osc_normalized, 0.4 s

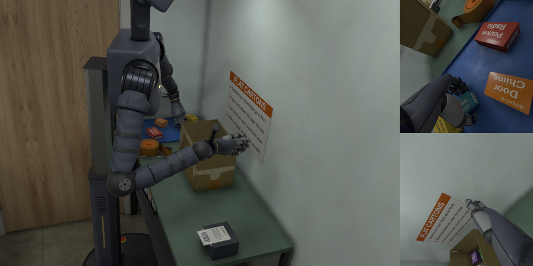R 410 -48 383, 3 100 -4, 95 -4 -32, 30, tips 56 104 74, 27 143 97, 4 154 102, -18 145 98, -40 125 83. L 195 662 30, 13 26 -96, -31 93 21, 59, tips 15 -10 125, 21 -84 125, 4 -83 126, -12 -84 122, -28 -86 109. Base. Camera 224 -1395 1153, 5 87 -50, 100 -1 8

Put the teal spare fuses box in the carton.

[0.000, 0.000, 0.000, 0.000, 0.000, 0.000, 0.38, 0.000, 0.000, 0.000, 0.000, 0.000, 0.000, 0.000, 0.000, 0.000, 0.000, 0.000, 0.000, 0.000, 0.000, 0.000, 0.000, 0.000, 0.000, 0.000, 0.000, 0.000, 0.01, 0.001, -0.037, 0.000, 0.000, 0.044, 0.000, 0.000, 0.048, 0.000, 0.000, 0.045, 0.000, 0.000, 0.041, 0.000, 0.000, 0.000, 0.000]
